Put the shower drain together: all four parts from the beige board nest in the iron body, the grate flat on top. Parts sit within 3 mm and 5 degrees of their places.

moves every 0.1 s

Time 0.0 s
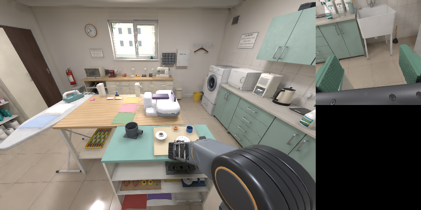C528 R572609325600507496496497400094e541548268

hold
B501500504
B504500515
B508500530
R499500501 B512500546
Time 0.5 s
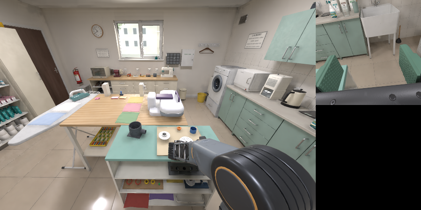C528 R572609325600507496496497400094e541548268

B514501557
B517501568
R499500500 B519501573
B520501575
B520501576
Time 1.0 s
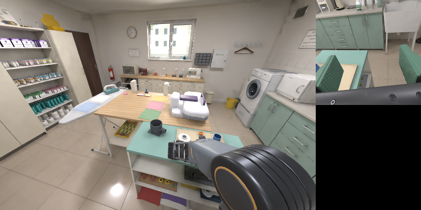C528 R572609325600507496496496400094e541548268

B519501573
B517501566
B514501555
B511501544
R501500500 B508501528
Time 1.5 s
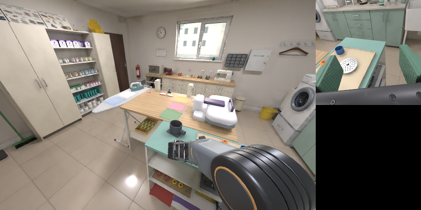C528 R572609325600507496496496400094e541548268

B504500512
R502500499 B506500495
R501500499 B515500478
B529499460
R501501504 B540498444
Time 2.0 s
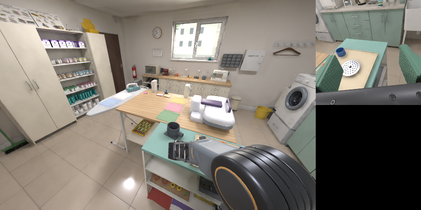C528 R572609325600507496496497400094e540548266

B547497434
B551497431
R501500500 B551497432
B547497438
B539498448
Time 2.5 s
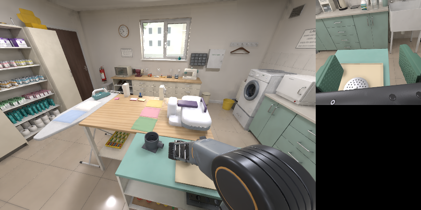C529 R572609325600507496496496400094e541548268

B529499464
B516500481
hold
R499499498
hold
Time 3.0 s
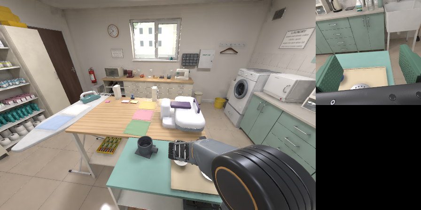C528 R572609325600507496496497400094e541548269

hold
hold
hold
hold
R501501501
R505506506500499504500
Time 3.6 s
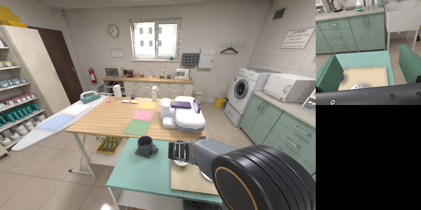C528 R572609325600507496496497400094e541548268

R511512512500499508500
R517518517499498512500
R520522521499497516500
R521524523499497519500
R522526525499497520500
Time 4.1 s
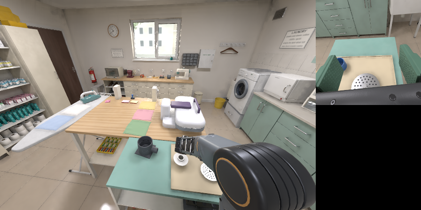C528 R581619335595530499500495400094e543549272

R522526526499496519500
R522526526499496519500
R522526525499496519500
R522526525499496520500
R521525525500496520500
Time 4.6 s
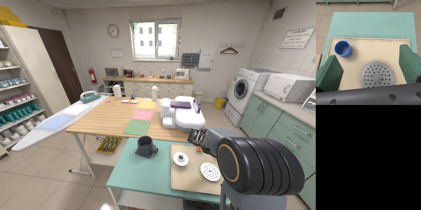C528 R592632348580560503509494401094e549551279

R521525526500496519500
R521526526499497519500
R521526526499497519500
R521525525499496519500
R520524524499496519500
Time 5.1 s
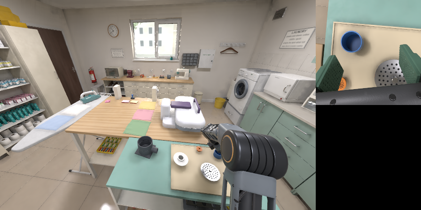C528 R602644360557582505515496401094e558558290

R519522523500497519500
R517520521500497517500
R513515516500497512500
R509511511500498508500
R504506506
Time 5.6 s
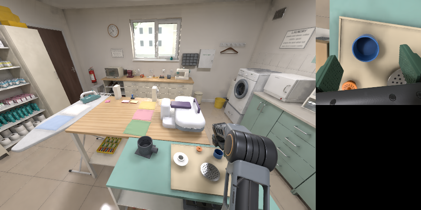C528 R611654371531595507521500402094e567567298

R502502502
R500500500500500500500
hold
R500500500500500501480
R500502501500500503500
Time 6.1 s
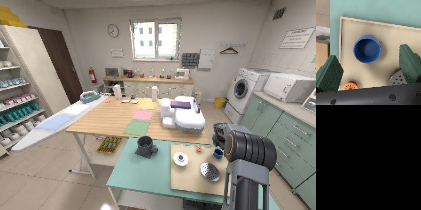C528 R611655372530595507522500402094e568568299

R500505501499500506500
R500510501498500510500
R500514502497500514500
R500515502497500515500
R499514502497500515500
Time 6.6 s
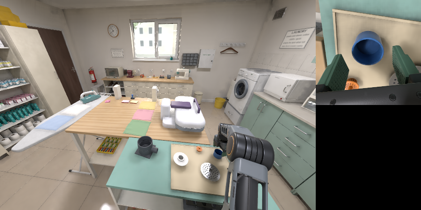C528 R611660372512599503522500402074e573573302

R499514502498500511500
R500514501498500507500
R500513500
R501511500
R500507500
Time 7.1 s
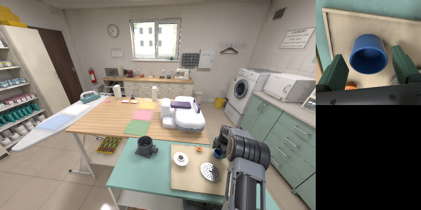C528 R611667373500600500521500402074e577579306

hold
hold
R500500500500500500471
hold
R500500500
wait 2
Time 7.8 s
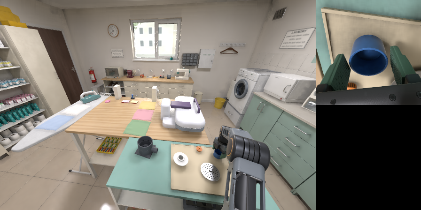C528 R611668373500600500521500402068e577579306

hold
hold
hold
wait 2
R497489500500499500500
R491478501500497500500
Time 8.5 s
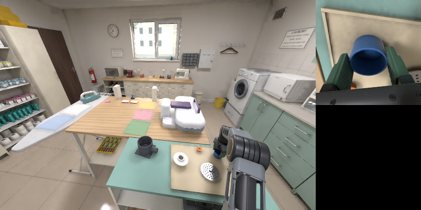C528 R611667373500600500522500402056e576579305

R474472503500493500500
R458474505500488500500
R449474506500485500500
R447474505500484500500
R448475505500484501500
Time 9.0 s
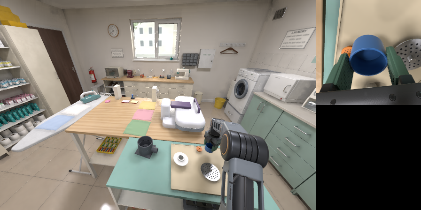C528 R593654375501600500539500408056e565569301

R447477506500484501500
R446480506500484501500
R445483506500484500500
R444486506499484500500
R443489507499484500500
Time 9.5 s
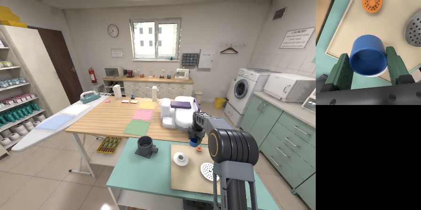C528 R562643378501600500566500425056e553564299

R443494507500484501500
R443497506500485501500
R443499506500485501500
R442501507500485500500
R442502507500484500500
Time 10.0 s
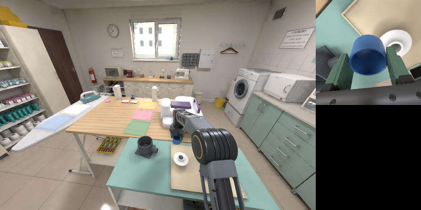C528 R531641381500600500585499447056e541566301

R442502506500484501500
R443502506500485501500
R442502506500485500500
R442502507501485500500
R443502507501484501500
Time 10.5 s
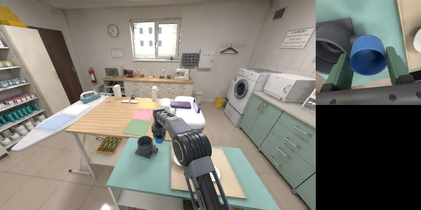C528 R501642384501600500596499472056e528574306

R445502506500485501500
R449502506500486501500
R461501504500490500500
R475501503500494500500
R489500502500497501500
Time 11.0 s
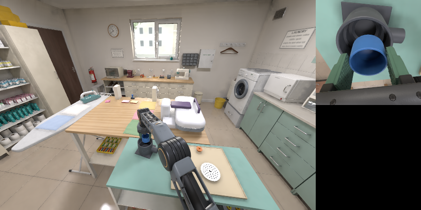C528 R478643386501600500600499493056e516587311

hold
hold
hold
R499507498
R498516497
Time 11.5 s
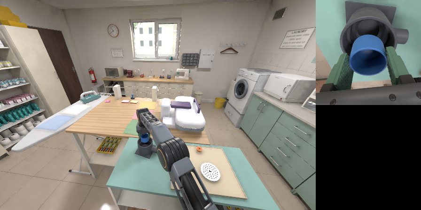C528 R477644386500600500600500494056e516588311

R498525496
R499531497
R500534498
R500535500
R500531500
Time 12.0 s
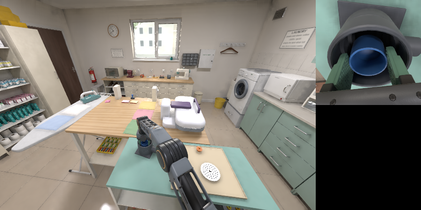C528 R476660385500600500600500494056e515591312

R501527500
R500519500
R500519500
R501519500500500496500
hold
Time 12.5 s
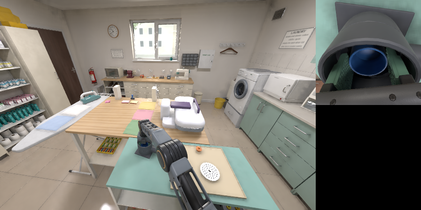C528 R476664386495600500600505495056e515592314

hold
R501511500
R501504500
R502500501
R503499502
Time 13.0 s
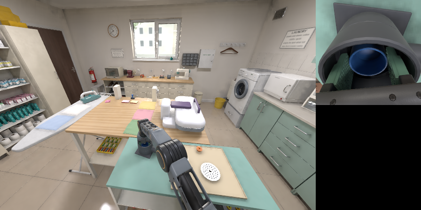C528 R477664385499600500600500494056e515592313

R502503502
R501508500
R500512500
R500510500
R500506500
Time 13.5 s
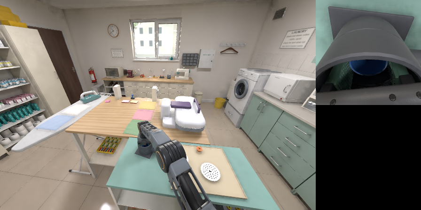C528 R477668386500600500600500494056e514594313

hold
hold
R500502500500500500510
R500502500500500500505
hold
hold
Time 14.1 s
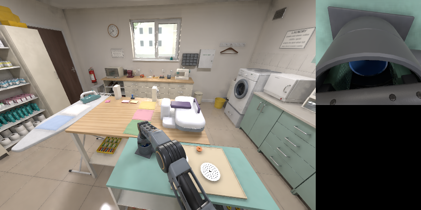C528 R477668386500600500600500494061e514594313

hold
hold
R500493500
R500483500
R500469500
R500457500
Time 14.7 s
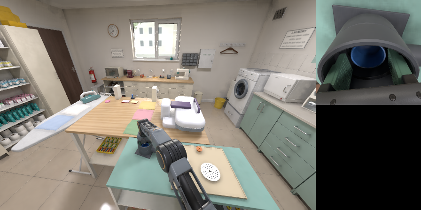C528 R477662386500600500600500494061e515592312

R508456497504501499513
R523468491510504498500
R538482485514506497500
R546494480515506497500
R549500477515505497500
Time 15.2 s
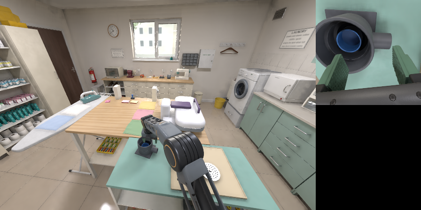C528 R490648381504598518599498487074e523570300

R551503476515505497500
R551504477514506496500
R551506477514506496500
R551507477515506496500
R552508477515506496500
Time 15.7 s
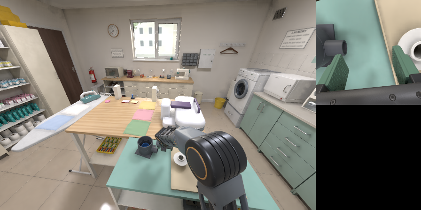C528 R517650369512589543597498477074e534555284

R547507479514505497500
R540506481512504497500
R535505483510504497500
R527504488508503498500
R519503492506503499500
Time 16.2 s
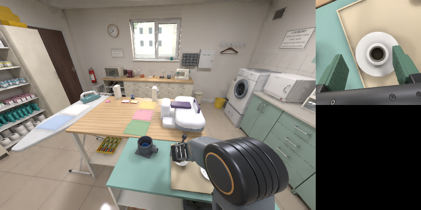C528 R537653360519578559595500470074e541550276

R509502496
R503501499
hold
hold
R501504504500500500488
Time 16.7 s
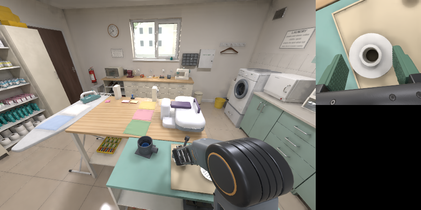C528 R539654359520577561595500468074e541550275

R503510507
R505516512
R505519513
R503516509
R501511504
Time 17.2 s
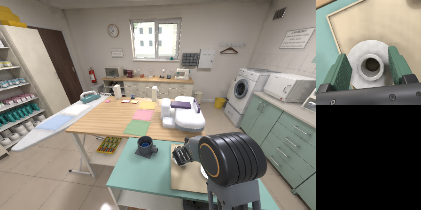C528 R541660363520577561595500468062e540554284

R500505501
hold
hold
R500499499500500500471
hold
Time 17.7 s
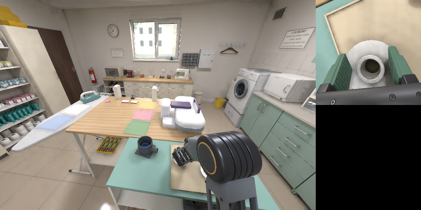C528 R541662364520577561595500468062e540555286

R500500500
hold
hold
hold
hold
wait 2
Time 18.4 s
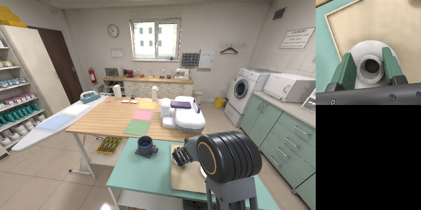C528 R541662364520577561595500468044e540555286

hold
hold
hold
R499490501
R495479502500499500500
R483468507500496500500
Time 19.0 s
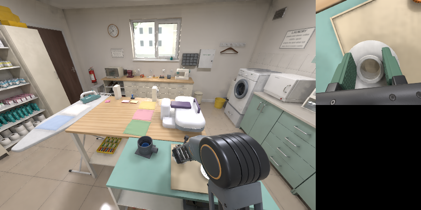C528 R540657364520577561595500469044e540553283

R471464512500493500500
R462463515500491500500
R460466516500491500500
R457470518500491500500
R454476519500491500500
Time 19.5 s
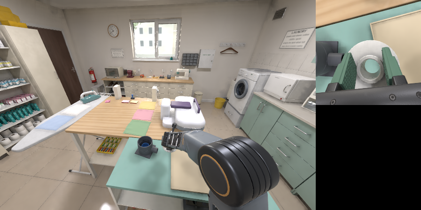C528 R519639373510577563599500484044e538551276

R451484519500491500500
R450490520500491500500
R448495521500491500500
R448499521500491500500
R449503521500491500500
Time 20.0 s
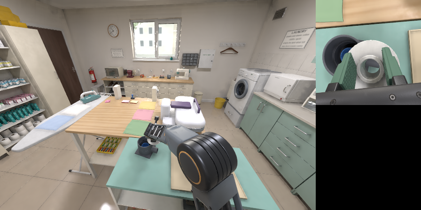C528 R492635383501577564600499500044e529556284

R451507520500491501500
R461517516501493501500
R473526511501495501500
R486526506
R495520502
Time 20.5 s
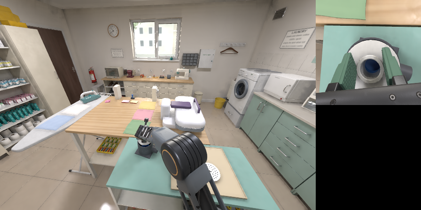C528 R477645389494577564600500509044e519566294

R500510500
hold
hold
hold
R500502501
R500505502
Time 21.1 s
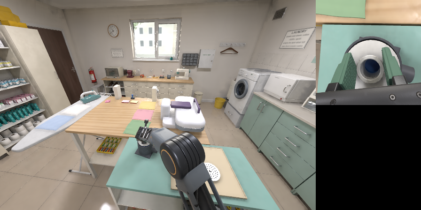C528 R477648389494577564600500509044e519567295

R500510502
R500514501
R500518500
R500521499
R500519499
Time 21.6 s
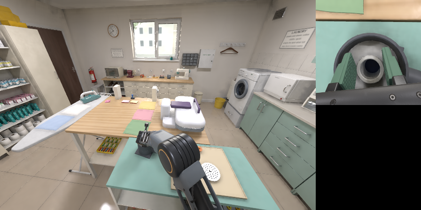C528 R477656390494577564600500509044e517570298

R500515500
R500508500
R500503500
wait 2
R500503500500500500510
R500503500500500500507
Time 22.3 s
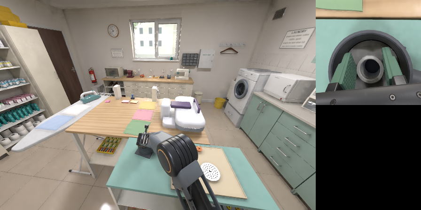C528 R477659390494576564600500509044e516572299

hold
hold
R500495500
R500485500
R506472500500502500500
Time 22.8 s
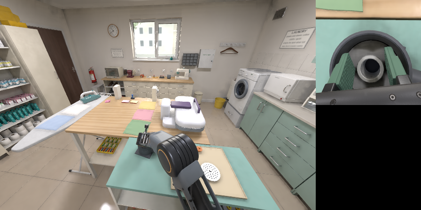C528 R477657389494576564600500509051e517571298

R516462499501506499500
R530468497501510499500
R545483496501511500500
R555497495501511500500
R557502495501511499500
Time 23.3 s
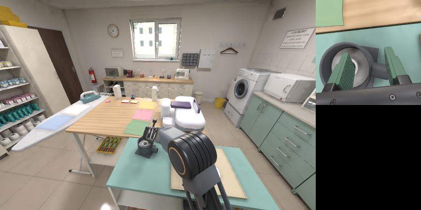C528 R494645388504575566600500493051e525562292

R556504494502511499500
R556506494502511499500
R557507494501511499500
R556508495501511499500
R556509494501511500500
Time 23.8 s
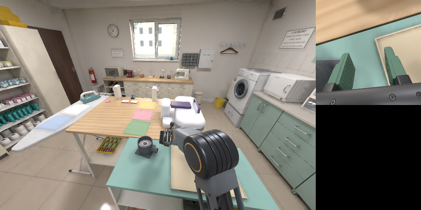C528 R521648386517574566597499476051e534558290

R556509494502511500500
R556508494502511499500
R555509494501510499500
R556509494501511499500
R556509494501511499500
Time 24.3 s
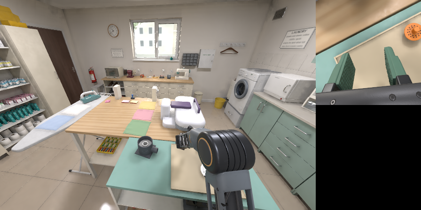C528 R550652383529572563591500458051e543558291

R554509494501511499500
R551508494502510499500
R542507495502508500500
R529505496501506500500
R517502498
